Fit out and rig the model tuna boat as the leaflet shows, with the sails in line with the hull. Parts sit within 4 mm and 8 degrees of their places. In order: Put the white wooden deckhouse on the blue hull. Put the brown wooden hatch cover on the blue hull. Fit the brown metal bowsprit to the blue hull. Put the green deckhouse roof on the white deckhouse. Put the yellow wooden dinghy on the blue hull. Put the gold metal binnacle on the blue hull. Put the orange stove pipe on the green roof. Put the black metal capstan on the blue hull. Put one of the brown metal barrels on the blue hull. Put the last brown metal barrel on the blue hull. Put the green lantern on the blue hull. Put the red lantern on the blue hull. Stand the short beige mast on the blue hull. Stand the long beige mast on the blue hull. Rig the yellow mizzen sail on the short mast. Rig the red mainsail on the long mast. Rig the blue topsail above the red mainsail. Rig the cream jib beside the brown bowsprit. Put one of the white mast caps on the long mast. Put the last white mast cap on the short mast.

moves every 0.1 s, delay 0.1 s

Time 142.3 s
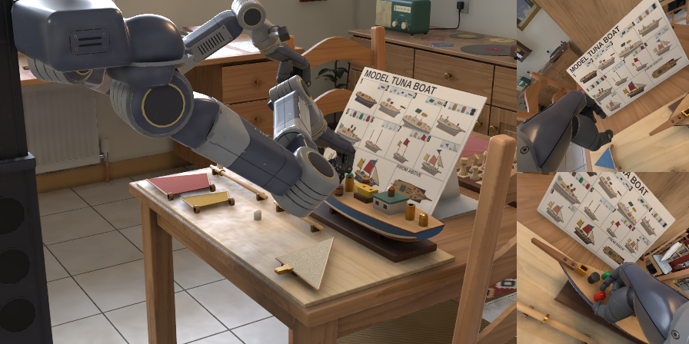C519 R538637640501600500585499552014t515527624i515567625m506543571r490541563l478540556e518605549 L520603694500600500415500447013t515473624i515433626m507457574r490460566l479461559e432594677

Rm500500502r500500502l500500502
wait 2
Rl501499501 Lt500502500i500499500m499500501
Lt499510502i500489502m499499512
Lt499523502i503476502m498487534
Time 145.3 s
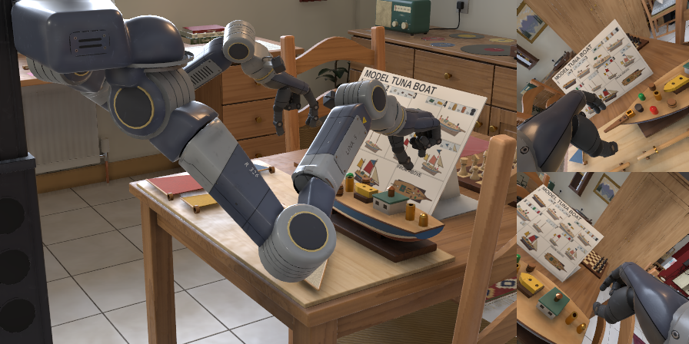C519 R575608591529591530566458563013t515527624i515567625m506543574r490541566l478539560e513611500 L520611658509599506415511448065t515494625i523414626m506414625r490460566l479461559e434606669

R517491474504497495500 L498516485500500499500t500497500i500504500m500505500
R512493482503498497500 L498517485501500499500t500496500i500505500m500505500
R506495491502499498500 L499517486501500498500i500504500m500504500
R501498497e500497496 L499517486501500498500t500496500i500505500m500505500e495509494
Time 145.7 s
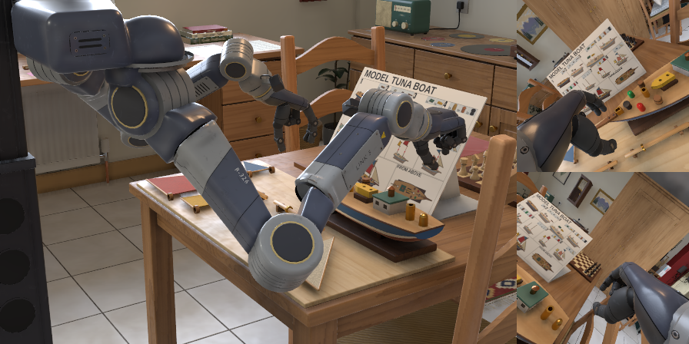C519 R582604581534587536560450563013t515527624i515567625m506543574r490541566l478539560e508611492 L520618651511599507416513448054t515489625i523420626m506420626r490460566l479461559e432611666

L498518486t500496500i500504500
L498518486501500498500t500496500i500505500m500505500
L499517485t500496500
L499517486501500498500t500495500i500505500m500505500
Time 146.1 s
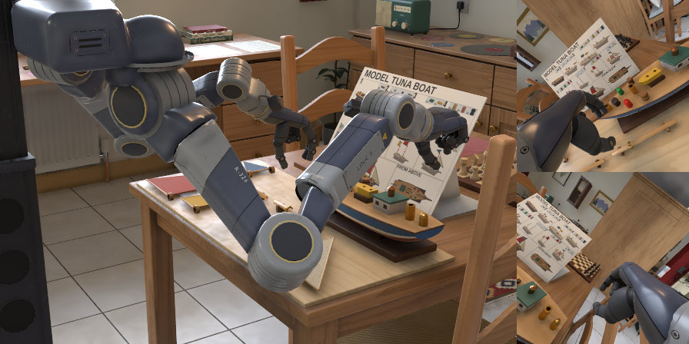C519 R582604581534587537560450563013t515527624i515567625m506543574r490541566l478539560e508610491 L520626645513599508416516448044t515485625i523426626m506426626r490460566l479461559e430615662

L499518486t500495500
L498518486501500499500t500495500i500505500m500505500
L499518486501500498500t500495500
L499518486t500495500i500505500m500505500e495507493
